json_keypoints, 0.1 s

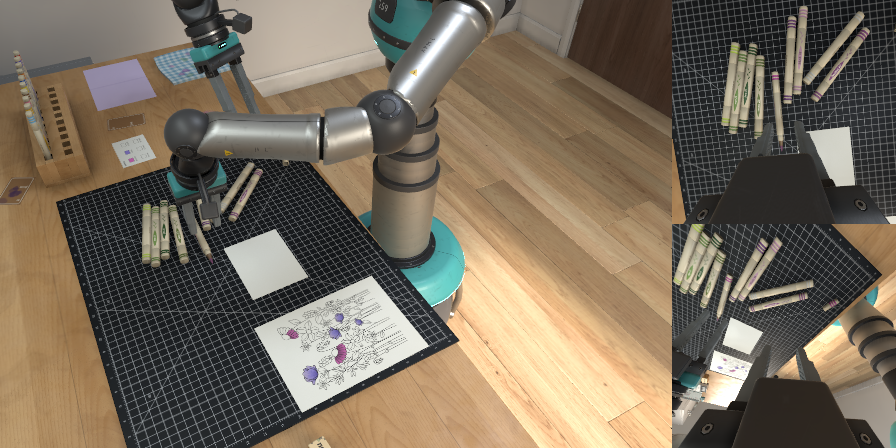R 383 35 171, -17 36 -92, -88 -47 -2, 36. L 513 146 60, 0 -26 -97, -100 0 0, 30. Camera 626 883 733, -32 -65 -69, -89 45 -1
{"right": {"points": [403.7, -8.8, 280.8, 407.8, 48.0, 171.6, 358.5, 21.8, 170.4]}, "left": {"points": [513.1, 177.6, 176.1, 487.6, 146.2, 60.3, 538.1, 146.3, 60.2]}}

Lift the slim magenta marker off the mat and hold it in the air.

{"right": {"points": [404.0, -11.7, 275.1, 408.7, 46.2, 166.4, 358.1, 22.8, 166.1]}, "left": {"points": [517.6, 175.8, 176.2, 492.5, 143.5, 61.0, 540.0, 143.6, 60.4]}}
